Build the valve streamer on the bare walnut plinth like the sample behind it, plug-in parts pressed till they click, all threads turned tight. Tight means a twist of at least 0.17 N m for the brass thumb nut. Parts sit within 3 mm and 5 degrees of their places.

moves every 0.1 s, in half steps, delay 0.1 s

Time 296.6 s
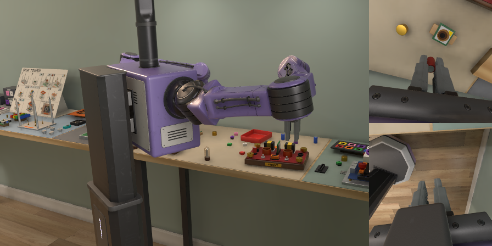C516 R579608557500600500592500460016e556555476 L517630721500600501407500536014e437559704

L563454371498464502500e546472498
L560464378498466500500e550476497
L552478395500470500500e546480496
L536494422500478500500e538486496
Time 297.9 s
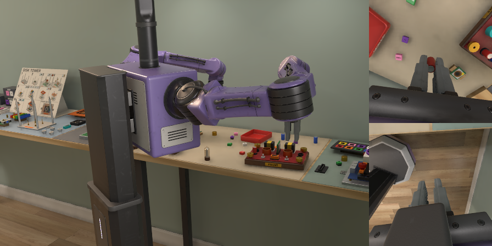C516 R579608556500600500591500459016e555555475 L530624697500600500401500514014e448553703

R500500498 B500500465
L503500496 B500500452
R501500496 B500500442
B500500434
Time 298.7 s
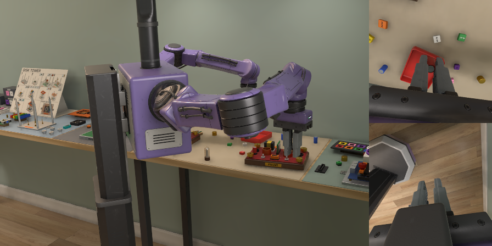C516 R567608517500600500573500432016e519556448 L568624666500600500411500546014e493553699

B500500413
B500500415
B500500418
B500500423
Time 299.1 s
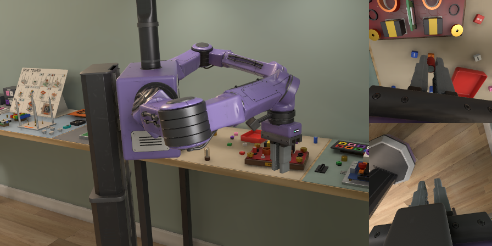C516 R552609493500600500555500417016e489556437 L587624637500600501424500565014e522553687

B500500430
L498500501 B500500439
L499500503 B500500449
B500500459
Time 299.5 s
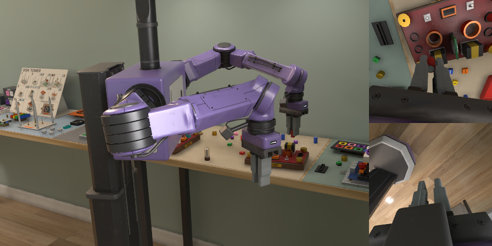C516 R537609477500600501540500408016e465556434 L597624613500600501437499577014e541553674

R501500502 B500500470
L499500503 B500500483
R502500503 L499500506
hold
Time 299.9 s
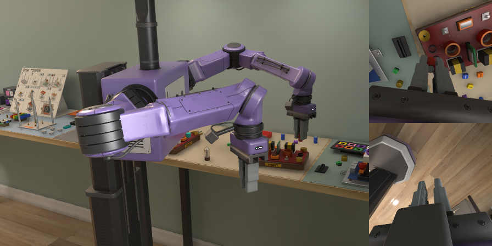C516 R532609473500600501535500406016e457556434 L599624605500600501441500581014e547553669

R502498503
hold
hold
hold
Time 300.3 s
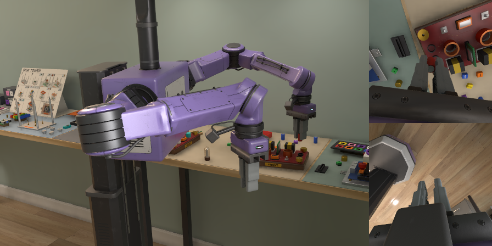C516 R532608473500600500535500406016e458555434 L599624606500600500441500581014e547553670

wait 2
L499518503500498500500
L501536504
L499558506500496500500
L499568506
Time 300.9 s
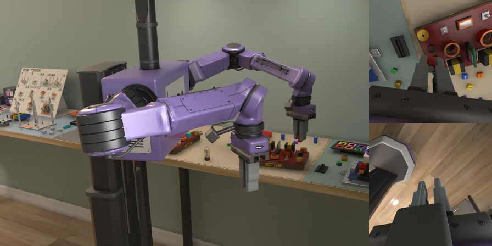C516 R532608473500600500535500406016e458555434 L599627607500600501441500580014e547554669

L499566506
L499556503
L500536500
L500520500
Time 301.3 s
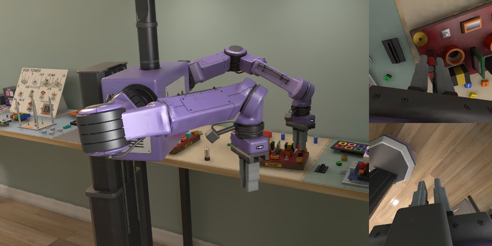C516 R532608473500600500535500406016e458555434 L599637607500600500440500580014e548557669

hold
hold
hold
hold
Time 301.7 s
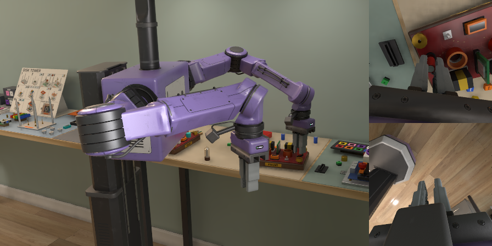C516 R532608473500600500535500406016e458555434 L599638607500600500440500580014e548557669

L500502500
L500504500
L500510500
L500512500
L500514500e499510503
L500516500
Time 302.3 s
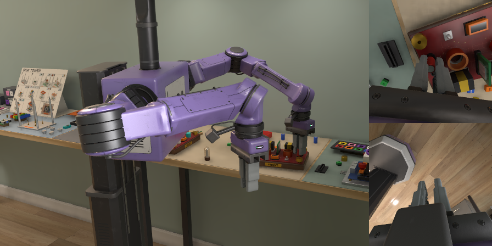C516 R532608473500600500535500406016e458555434 L599640607500600500440500580014e549558668

L500516500
L500516500
L500516500
L498518501
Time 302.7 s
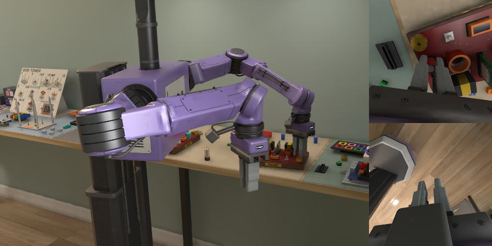C516 R532608473500600500535500406016e458555434 L599641607500600500440500580014e549559668

L498524501
L498528501
L500532500
L503502501
